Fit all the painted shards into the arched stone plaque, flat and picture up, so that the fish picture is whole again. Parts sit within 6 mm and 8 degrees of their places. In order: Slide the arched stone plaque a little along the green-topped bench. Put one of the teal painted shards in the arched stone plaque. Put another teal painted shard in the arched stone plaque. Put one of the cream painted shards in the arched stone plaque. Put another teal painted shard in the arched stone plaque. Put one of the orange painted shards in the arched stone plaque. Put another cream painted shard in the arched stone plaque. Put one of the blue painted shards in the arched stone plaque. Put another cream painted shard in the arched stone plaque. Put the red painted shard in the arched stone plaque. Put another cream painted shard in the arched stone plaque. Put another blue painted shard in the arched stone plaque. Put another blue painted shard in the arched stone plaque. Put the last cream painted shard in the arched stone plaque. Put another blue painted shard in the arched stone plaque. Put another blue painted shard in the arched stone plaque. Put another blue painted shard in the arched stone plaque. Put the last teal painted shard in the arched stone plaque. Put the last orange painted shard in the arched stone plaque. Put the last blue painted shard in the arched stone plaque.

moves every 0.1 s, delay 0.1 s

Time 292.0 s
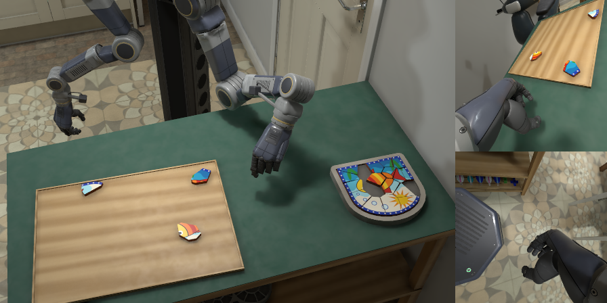C547 R354857620527583550460556428031t515523624i521570625m504570625r488570622l472573609e414762617 L514771491493600506555499583023t515480624i516426625m507457574r490460566l479461560e500763559

L438500498499533500500
L438499498499532500500
L438498498499532500500e503494487
L438499498498532500500e514489485
L439499498498532500500e519483480
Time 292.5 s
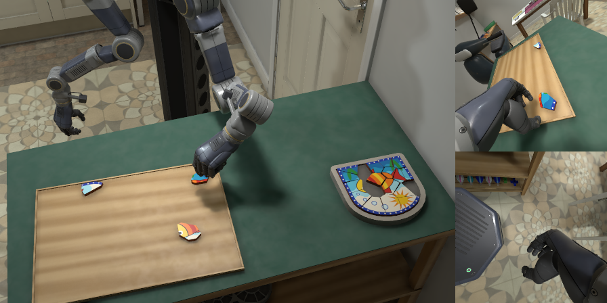C547 R354857620527583550460556428031t515523624i521570625m504570625r488570622l472573609e414762617 L480771489498600507593500536023t515480624i516426625m507457574r490460566l479461560e498762553

L440499498498532501500e514480471
L439500498499532501500e500480464
L438500498499532501500e486480460
L438499498498532501500e477478459
L439499498498532501500
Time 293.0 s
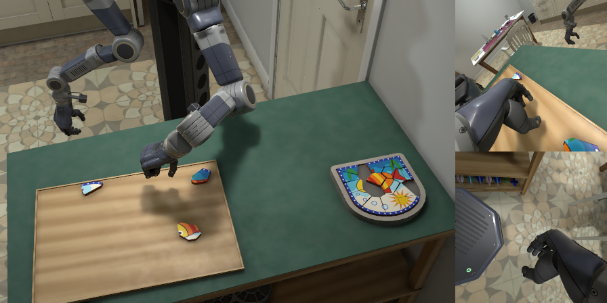C547 R354856620527583550460556428031t515523624i521570625m504570625r488570622l472573609e414762617 L447771487502600505597500475023t515480624i516426625m507457574r490460566l479461560e500752536

L439500498498532502500
L440501498498531502500
L443502499498530502500
L448502499499527502500
L462502500499520501500
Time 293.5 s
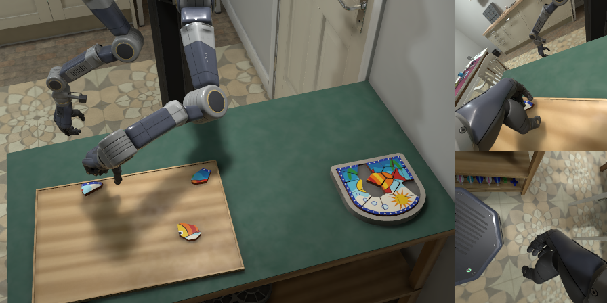C547 R354857620527583550460556428031t515523624i521570625m504570625r488570622l472573609e414762617 L415772485501600501566500425023t515480624i516426625m507457574r490460566l479461560e478737517

L477502500499512501500
L489501500499506501500
hold
L500500501
L501500501500500500500
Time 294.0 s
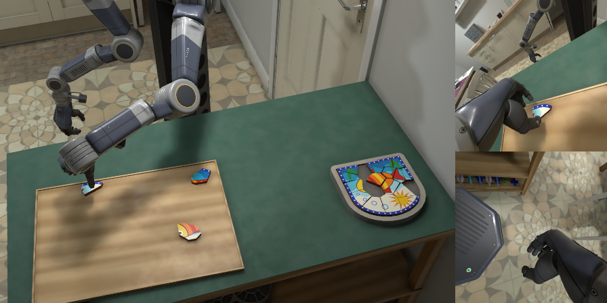C547 R354857620527583549460556428031t515523624i521570625m504570625r488570622l472573609e414762617 L402773485500600500548500412023t515480624i516426625m507457574r490460566l479461560e464729513

hold
hold
hold
L500501501
L500503501500501500500
L500505500
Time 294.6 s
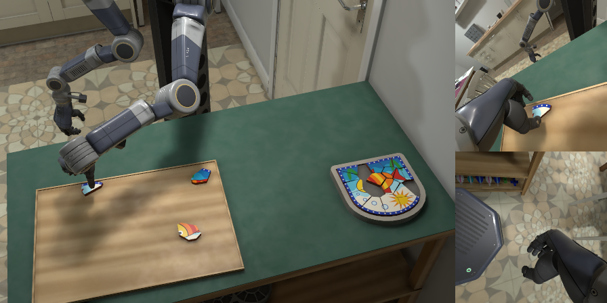C547 R354857620527583549460556428031t515523624i521570625m504570625r488570622l472573609e414762617 L402773485500600500548500412023t515480624i516426625m507457574r490460566l479461560e464729513

L500505500499501500500
L500506500
L500507501
L500509501
L500511502
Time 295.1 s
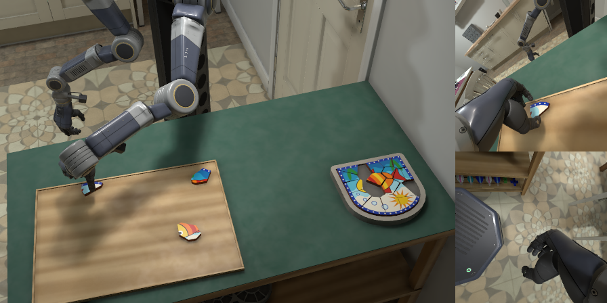C547 R354857620527583549460556428031t515523624i521570625m504570625r488570622l472573609e414762617 L402777484500600500546500411023t515480624i516426625m507457574r490460566l479461560e463730513

L501508502
L501504501
L500502500
hold
L501499499
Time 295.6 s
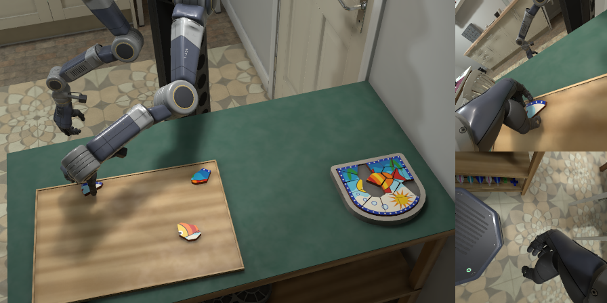C547 R354857620527583549460556428031t515523624i521570625m504570625r488570622l472573609e414762617 L402781484500600500546500411023t515480624i516426625m507457574r490460566l479461560e462731514

L503499497i499500500
L503499496
L503500496
L502501498
L502502499t500496500i500505500
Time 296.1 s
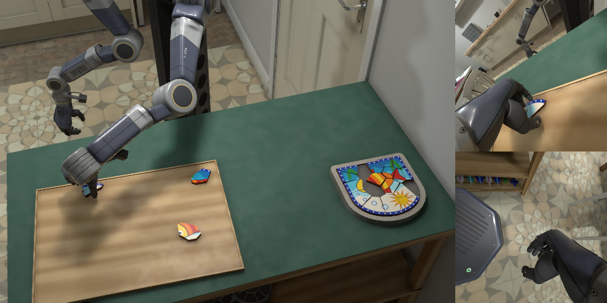C547 R354857620527583549460556428031t515523624i521570625m504570625r488570622l472573609e414762617 L403781482500600500546500411024t515480624i515426625m507457574r490460566l479461560e462729513

L501502500t500490500
L501502500i500506500
Lt500497500i500506500
Lt500501500i500504499
L500501501t500496499i501508498m500500498r500500499l500500499
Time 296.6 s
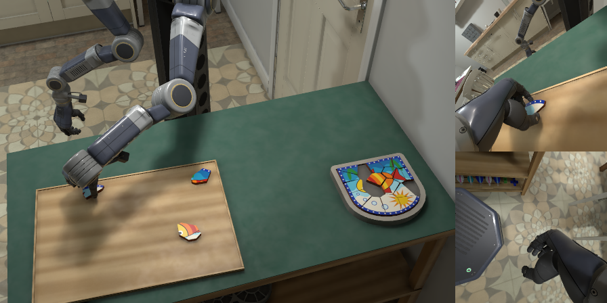C547 R354857620527583549460556428031t515523624i521570625m504570625r488570622l472573609e414762617 L404782482500600500546500411015t515473624i515430626m507457574r490460566l479461560e461729513

Lt501490497i502511497m500500497r500500497l500500497
Lt501489497m500500497l501500497
Lt501489497i502511497m500500497r500500497
L501499501m500500497r500500497l501499498
L501495501t501490498m500500497l500500498
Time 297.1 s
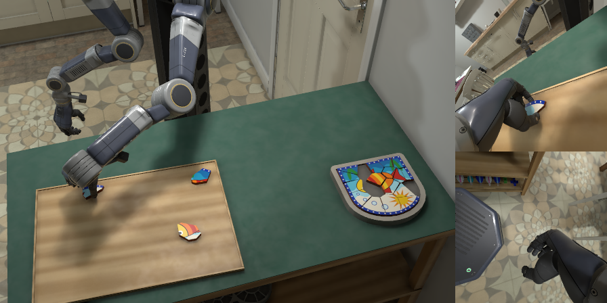C547 R354857620527583549460556428031t515523624i521570625m504570625r488570622l472573609e414762617 L403782482500600500546500411014t515473624i515432625m507457571r490460563l479461557e461729513

L501490501m500500497r500500497l500500498
L501484501t501491498i501509498m500500497l500500498
L501481501t501494499i500505499m500500497r500499497l500499498
L505482501500496500500t501495499i500504499m500499498r500499499e510497497
L511485500500492500500r499498500e519502498
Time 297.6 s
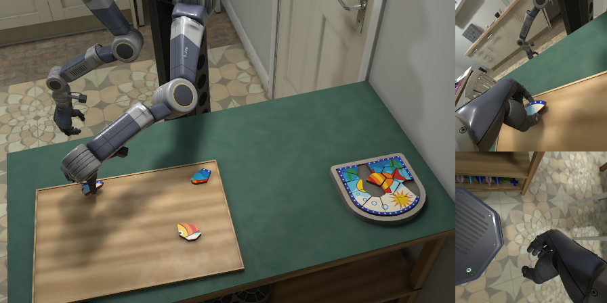C547 R354857620527583549460556428031t515523624i521570625m504570625r488570622l472573609e414762617 L404776482500600500546500411014t515474624i516432625m507456566r490460559l479460554e462728513

L521490500500485500500t500495499m500500501
L530493499500478500500
L538496498500472501500
L541498498500469500500l500500501
L542499498501469500500t501493499i501506499
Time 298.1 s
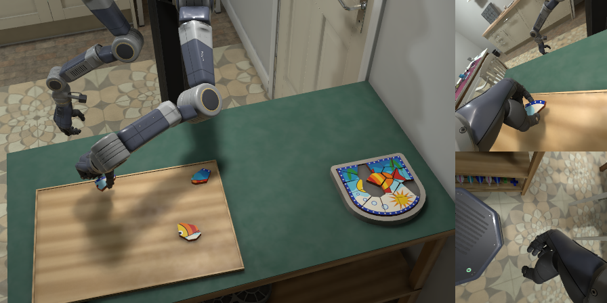C547 R354857620527583549460556428031t515523624i521570625m504570625r488570622l472573609e414762617 L416771481500600499573499431015t515474624i515432625m507456566r490458559l479459553e480737516

L541500498501469500500t501492499i501508499m500499499r500500499l500500499
L541500498500468500500t501491498i501509498m500499498r500499498l500499498
L542499498500469500500t501490498i501510498e525520532
L542499498500469500500i501511497m500500498r500499498e521517531
L541499498500469499500t500489497
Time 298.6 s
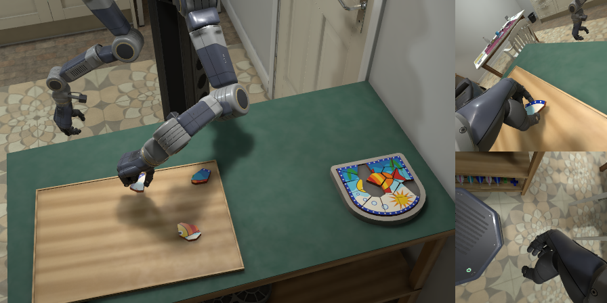C547 R354857620527583549460556428031t515523624i521570625m504570625r488570622l472573609e414762617 L439771479500600500599500484014t516473624i515432625m507455564r490457557l478458552e498750533

L541499498500469499500t501489497l501500499
L541500498500469500500
L541500498500469500500
L542499498500469499500
L542499498500468499500
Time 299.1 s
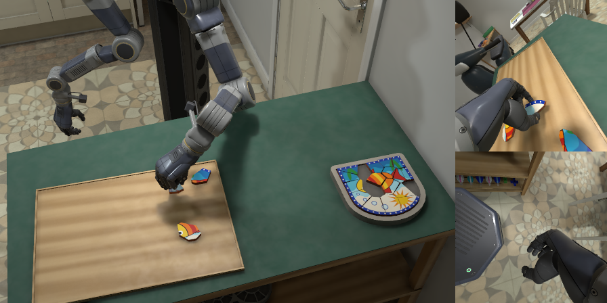C547 R354857620527583549460556428031t515523624i521570625m504570625r488570622l472573609e414762617 L462771478499600500591500542014t516473624i515432625m507455563r490457556l478458551e502759550

L541499498500468500500
L541499498500469500500
L541499498500469499500
L541499498500469499500t500493499i501507499e499503511
L541499498500469499500t500492498i501508498
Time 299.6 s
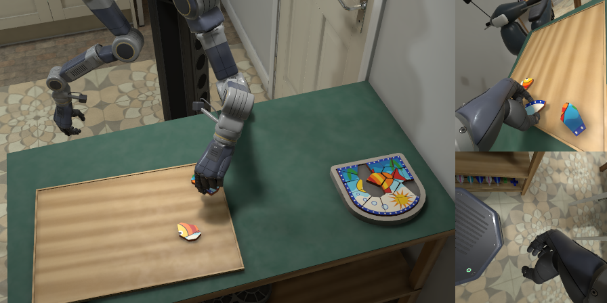C547 R354857620527583549460556428031t515523624i521570625m504570625r488570622l472573609e414762617 L485771476500600500550500586014t516473624i515432625m507455563r490457556l478458551e500764560

L542499498500469500500t500495499i501505499
L542499498500469500500t500494499i501506499m500500501r500500501l500500501
L541500498500469499500t500492498i501507499
L541500498500468499500t500491498i501509498
L541499498500468499500t501490498i502510498m500500499r500500499
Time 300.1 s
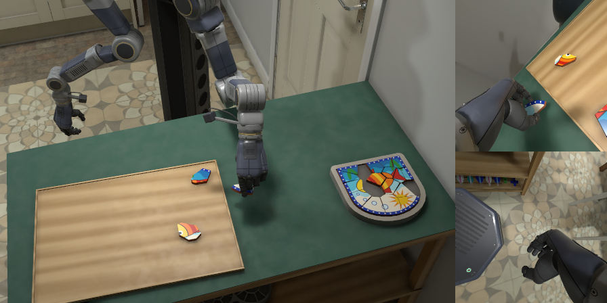C547 R354857620527583549460556428031t515523624i521570625m504570625r488570622l472573609e414762617 L508771474500600500494500600015t515473624i515432625m507455564r490457557l478458552e499764562

L541498498500469499500t501489497i502511497l500500499
L541499498500469500500e509494491
L541499498500469500500e511493489
L541499498500468499500e510491486
L541499498500468499500t501491498i501509498
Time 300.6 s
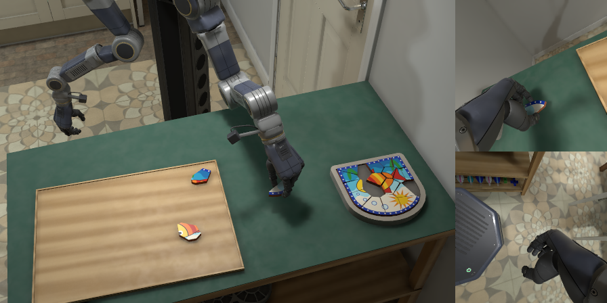C547 R354857620527583549460556428031t515523624i521570625m504570625r488570622l472573609e414762617 L531772473500600500438499579014t515473624i515432625m507455563r490457556l478458551e502762558

L541498498500469500500t501489497i501511497
L541499498500469500500
L541499498499468499500
L541499498500468499500i501510498
L541499498500469499500
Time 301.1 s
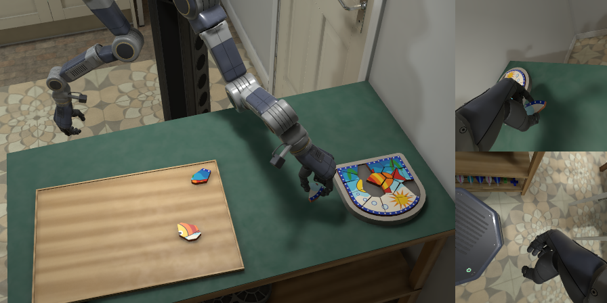C547 R354857620527583550460556428031t515523624i521570625m504570625r488570622l472573609e414762617 L554772471500600500405499530014t515473624i515432625m507455563r490457556l478458551e508754547

L541501498500469500500
L538502498499470500500
L535502498499473499500
L525502499500480499500
L515502501500488500500
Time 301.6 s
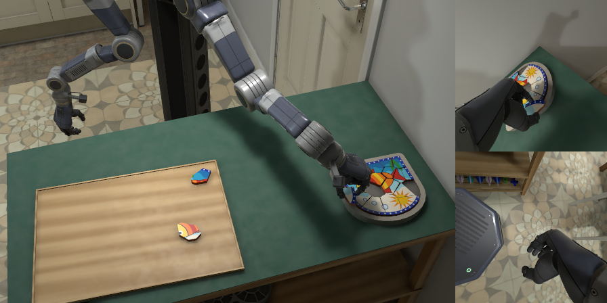C547 R354856620527583550460556428031t515523624i521570625m504570625r488570622l472573609e414762617 L575773469500600500403500475014t515472624i515432625m507455563r490457556l478458551e514738531

L507501502500494500500
Lt501494499i502508499
Lt501497499i501505499m500500501r500500501l501500501
L500499501m500500502r500500502l501501502
Lt500496499m500500503r500501502
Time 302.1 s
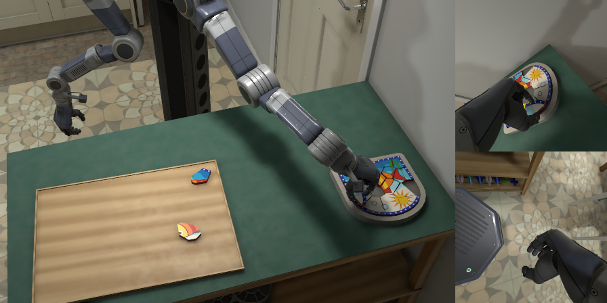C547 R354857620527583549460556428031t515523624i521570625m504570625r488570622l472573609e414762617 L580773469500600500407500463015t515473624i515432626m507455563r490457556l478458551e516731527

Lt500495499i500504499r500501502
B499501500
B494506500
B484515500
B474526500
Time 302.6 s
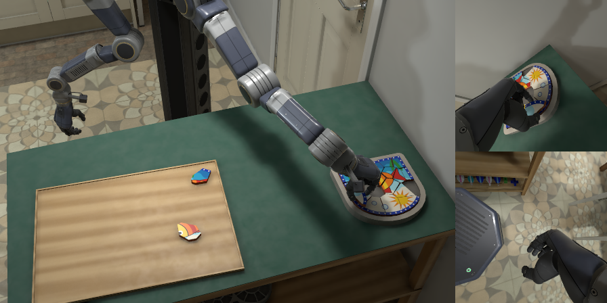C547 R355857620527582550460557428031t515523624i521570625m504570625r488570622l472573609e415762618 L581773469500600500407500463015t515474624i515432625m507456566r490458559l478459553e517731528

B465534500
B460539500
B459540501
B462537501
B469531500
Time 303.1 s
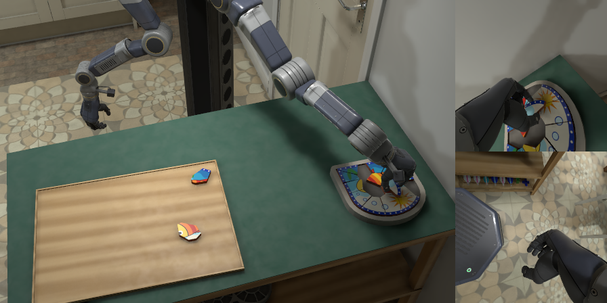C547 R380856628527583549460556428031t515523624i521570625m504570625r488570622l472573609e440762625 L607774477499600500407500463015t515474624i515432625m507456566r490458559l478459553e542731535

B478522499
B489511500
hold
hold
hold
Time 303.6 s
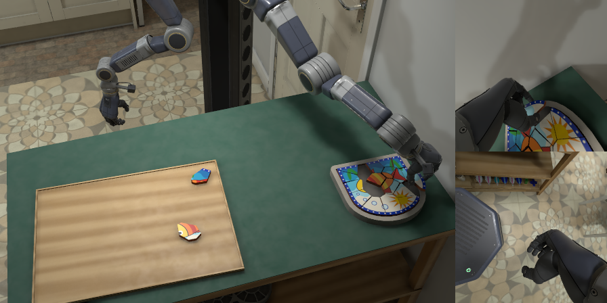C547 R394856632527583549460556428031t515523624i521570625m504570625r488570622l472573609e454762629 L621774481499600500407500463015t515474624i515432625m507456566r490458559l478459553e556732540

hold
hold
hold
hold
hold
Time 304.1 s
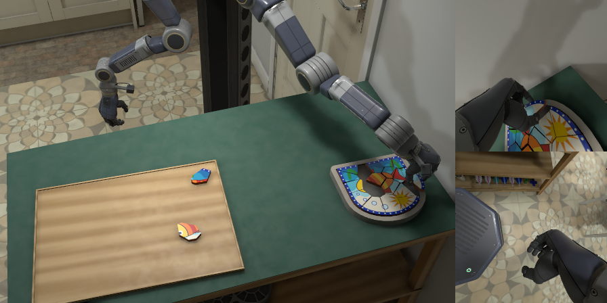C547 R394856632527583550460556428031t515523624i521570625m504570625r488570622l472573609e454762629 L620774481500600500407500463015t515474624i515432625m507456566r490458559l478459553e556731539

hold
hold
hold
hold
hold
L499500501
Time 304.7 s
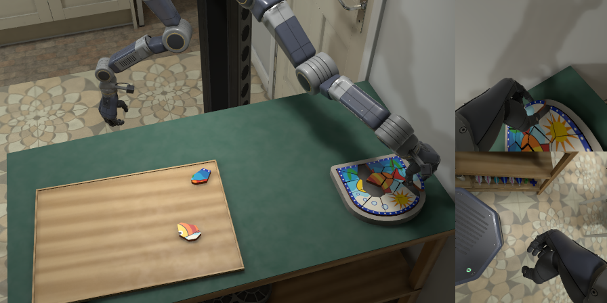C547 R394856632527583550460556428031t515523624i521570625m504570625r488570622l472573609e454762629 L620774481500600500407500463015t515474624i515432625m507456566r490458559l478459553e556731539

L498501500
L497502500
L497503500499501500500
L498504501
L499504502
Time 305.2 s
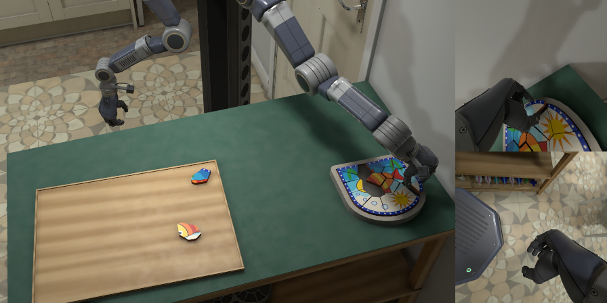C547 R394857632527583550460556428031t515523624i521570625m504570625r488570622l472573609e454762629 L619775480500600500407500464015t515474624i515432625m507456566r490458559l478459553e555732539

L500503502
L500502501
L500501501
Lt500497499i501504499m500500501l500500501
Lt500499500i500501500
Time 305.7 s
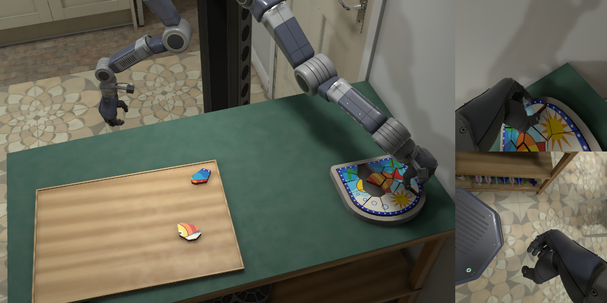C547 R394857632527583550460556428031t515523624i521570625m504570625r488570622l472573609e454762629 L619777480500600500407500464015t515474624i515432625m507456566r490458559l478459553e555733540

Lt500501500i500499500m500500499l500500499
Lt500502500i500498500m500500499l500500499
Lt500503500i500497500
Lt500503500i500497500
Lt500503500i500497500m500501504r500500502l501501502
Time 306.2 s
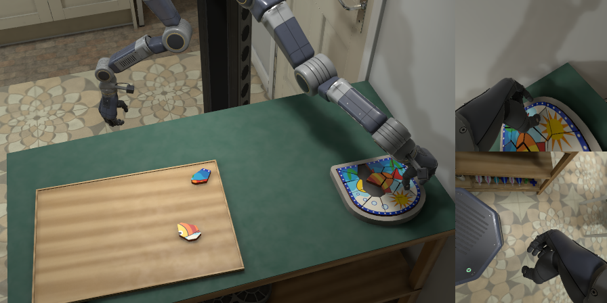C547 R394857632527583550460556428031t515523624i521570625m504570625r488570622l472573609e454762629 L619777480500600500407500464019t515477624i515429625m507456566r490458559l478459553e555733540

Lm500500506l501502503
Lm499500506l501501505
Lm499500504r500500502
Ll500500503
Lm500500502r500500502
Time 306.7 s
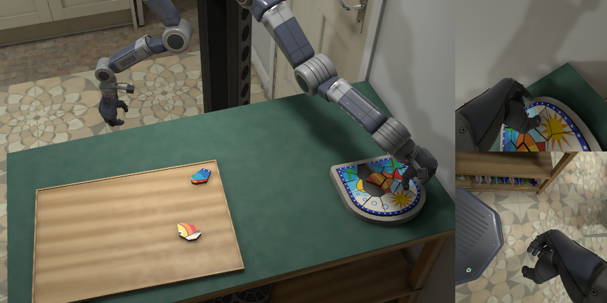C547 R394857632527583550460556428031t515523624i521570625m504570625r488570622l472573609e454762629 L619777480500600500407500464022t515479624i515426625m506456573r490458562l479461558e555733540

Lr500500502l500500502
Lr500500502
L499494502
L498489501t500505501i500496500r500501501
L493487500500503500500t500509501i500492500
L484488498500507500500r500501501
L470492495500513500500t500505500
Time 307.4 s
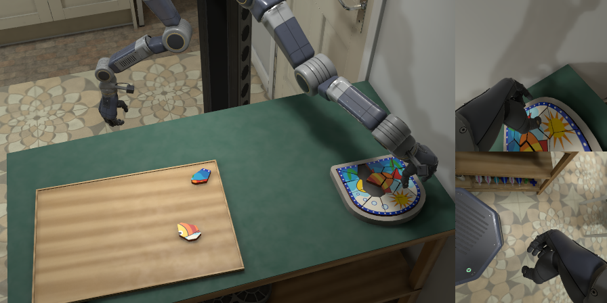C547 R394856632527583550460556428031t515523624i521570625m504570625r488570622l472573609e454762629 L618774480500600500406500466029t515483625i515422626m506456574r490459565l479461560e555733540

L457494492500519499500i500499500
L447496490500524500500
L441498489500526500500
L440499489500527500500
L440499488500528500500
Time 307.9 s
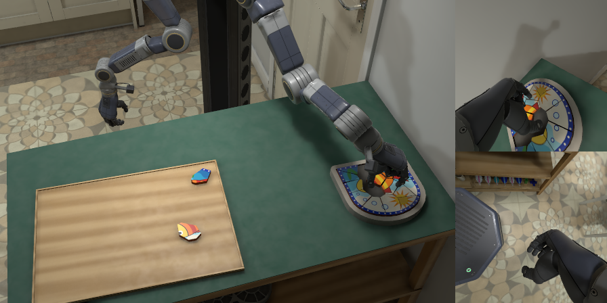C547 R394857632527583550460556428031t515523624i521570625m504570625r488570622l472573609e454762629 L594771475500600500400500502035t515488625i515419625m506456574r490460566l479461560e546747547

L440499488500527500500e488513510
L439499488500527501500
L440499488500527501500
L440499488500527500500
L440499488500527500500
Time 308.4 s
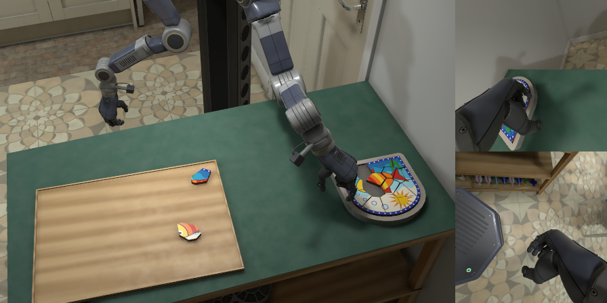C547 R394857632527583550460556428031t515523624i521570625m504570625r488570622l472573609e454762629 L561771468500600500414500551036t515488625i515419625m506456574r490460566l479461560e538755552

L440499488500527501500
L440499489500527501500e494500497
L440499489500527500500
L440499488499527500500
L440499488499527501500
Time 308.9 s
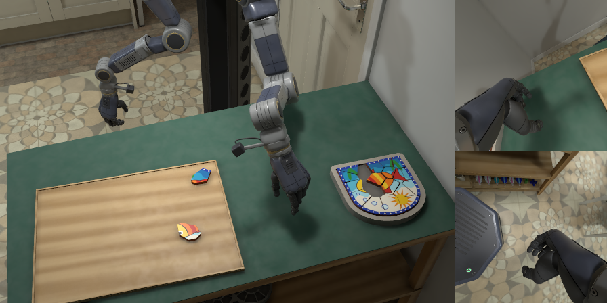C547 R394857632527583550460556428031t515523624i521570625m504570625r488570622l472573609e454762629 L528771461501600500450500587036t515488625i515418625m506456574r490460566l479461560e534756551

L440499488500527501500
L440499488500527500500
L440500488500527501500
L441501489500527501500e491487481
L444502489499526501500
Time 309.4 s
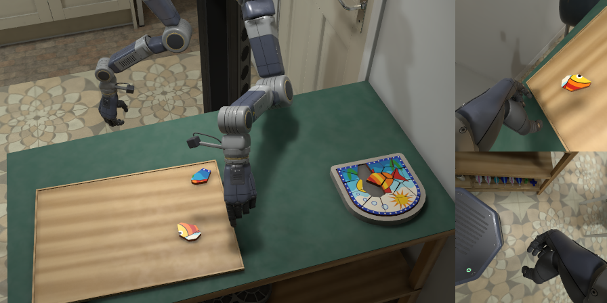C547 R394857632527583550460556428031t515523624i521570625m504570625r488570622l472573609e454762629 L495771454500600500500500600036t515488625i515418625m506456574r490460566l479461560e528752543

L450502490499523501500
L463502493499517500500
L476501496499511500500
L489500498500505501500
L497500500
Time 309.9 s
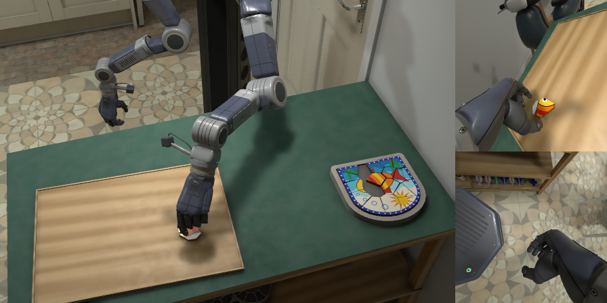C547 R393857632527583550460556428031t515523624i521570625m504570625r488570622l472573609e454762629 L472773449501600500537500593036t515488625i515418625m506456574r490460566l479461560e522745535

hold
L500499501
hold
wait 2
L500502501
L499506500499501499500
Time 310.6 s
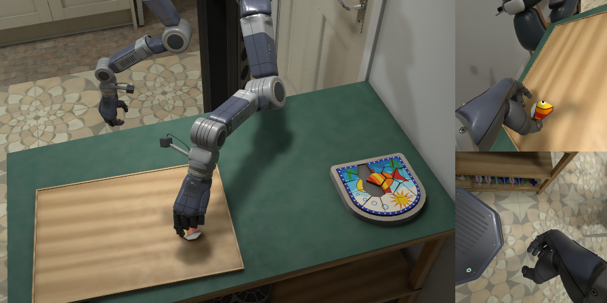C547 R394857632527583550460556428031t515523624i521570625m504570625r488570622l472573609e454762629 L471773448500600500537500593036t515488625i515418625m506456574r490460566l479461560e521745535

L499508500
L500509501500500500500
L500512502
L500514502
L500511501
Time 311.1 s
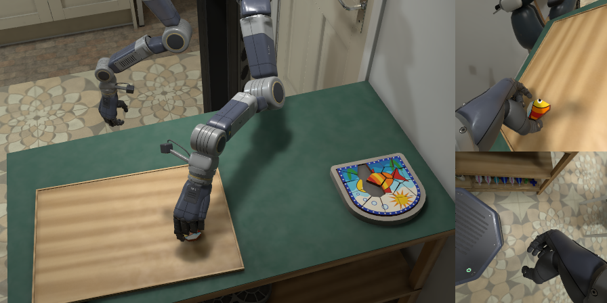C547 R394857632527583550460556428031t515523624i521570625m504570625r488570622l472573609e454762629 L470779448500600500538500593036t515488625i515418625m506456574r490460566l479461560e521746536

L500506501t500496500i500504500
L500503501t500488500i500512500
L500502501t500496500i500504500l500500499
Lt500499500i500502500
Lt500498499i500503499
Lt501494499i501509499m500500499r500500499
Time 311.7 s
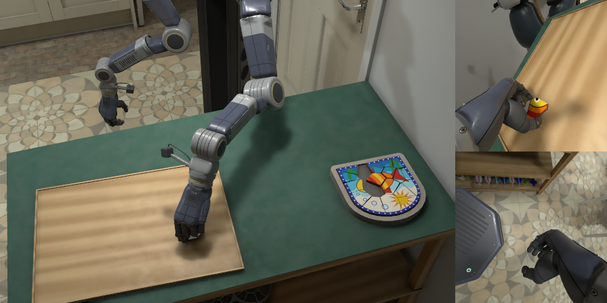C547 R394857632527583550460556428031t515523624i521570625m504570625r488570622l472573609e454762629 L470782448500600500538500593026t515482624i515426625m506456574r490460566l478461559e521747537

Lt501489498i501512498m500500497r500500497l501500497
Lt501488498i501512498
Lt501488498m500500497r500500497
L500499501m500500497r500500497l501499498
L500495501m500500497l501499498
L500489501m500500497r500500497l500499498
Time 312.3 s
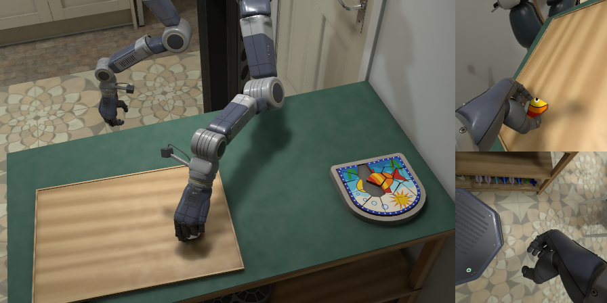C547 R394857632527583550460556428031t515523624i521570625m504570625r488570622l472573609e454762629 L470782448500600500538500593024t515480624i515427625m506456569r490460561l479460555e521748537

L500483501
L502481501t500492499i501508499m500500497r500499497l500500498
L507481503t500495500i501505500m500500497l500499498
L515483505500501500500m500499499r499498499l500499499
L529488508500503500500m500500501r499499501l500500501e518503506
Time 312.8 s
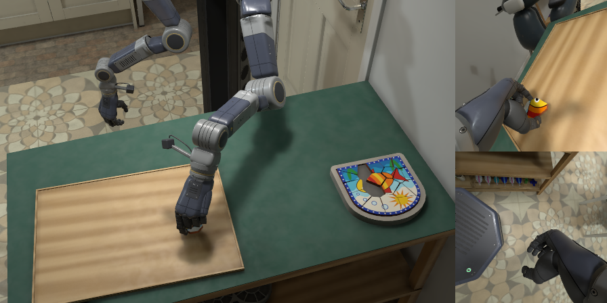C547 R394857632527583550460556428031t515523624i521570625m504570625r488570622l472573609e454762629 L472774449500600499538500592024t515481624i515427626m506456565r490459558l479459552e522746536

L543493511500503500500t500495499e524507512
L553497515500503500500e526510518
L557499516500504500500
L559499516500505500500t500494499
L559499516501505500500i500505499
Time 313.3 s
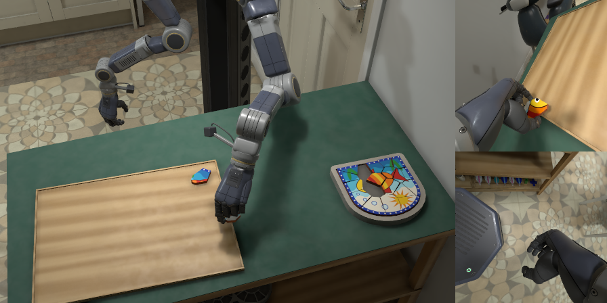C547 R394856632527583550460556428031t515523624i521570625m504570625r488570622l472573609e454762629 L498771455500600499544501590024t515481624i515427626m506456566r490458559l478459553e534750544

L559499516501504500500
L559499516500504500500t500495500
L560499516500504500500
L560499516500504499500m500500501
L559498516500504499500r500500501
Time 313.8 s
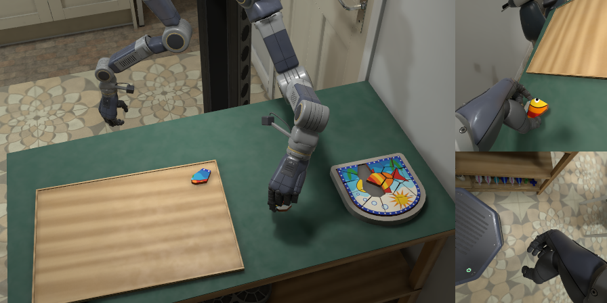C547 R394857632527583550460556428031t515523624i521570625m504570625r488570622l472573609e454762629 L531771463500600499551501586025t515481625i515427626m506456566r490458559l478459553e544753553

L559498516501504500500e522492507
L559499516501504500500e523489506
L560499516500504499500e522487505
L559500516500504499500
L558501516500504500500
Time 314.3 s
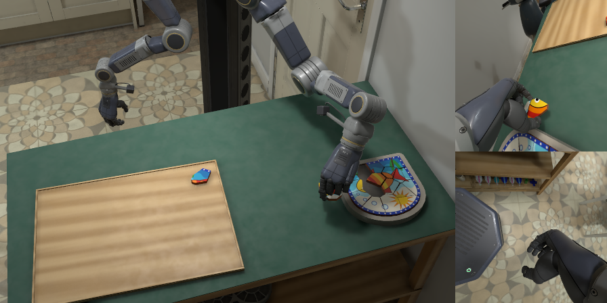C547 R394856632527583550460556428031t515523624i521570625m504570625r488570622l472573609e454762629 L564771472500600500557500582025t515481625i515427626m506456567r490458560l478460554e555749557

L555502516500504500500
L550502514500504499500
L537502511500503499500
L523501507
L510500504
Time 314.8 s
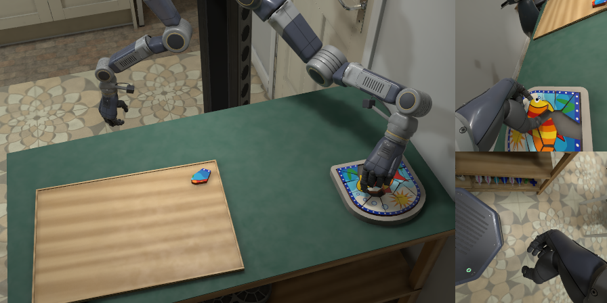C547 R394856632527583550460556428031t515523624i521570625m504570625r488570622l472573609e453762629 L589773478500600500563500578025t515481625i515427626m506456567r490458560l478460554e565739557

L504499502
hold
hold
L499499501500501500500
hold
L499499501500500500500
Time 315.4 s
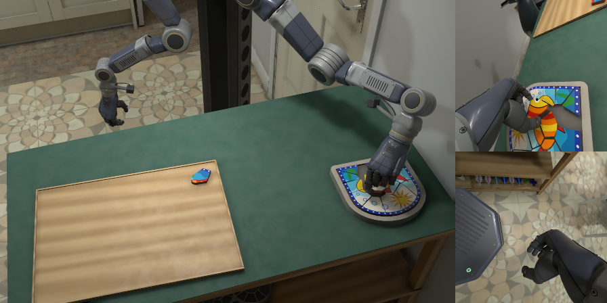C547 R394857632527583550460556428031t515523624i521570625m504570625r488570622l472573609e453762629 L591773479500600500563500578025t515481625i515427626m506456567r490458560l478460554e566737557

hold
hold
L499501502
L499504502
L500506501
L500506501
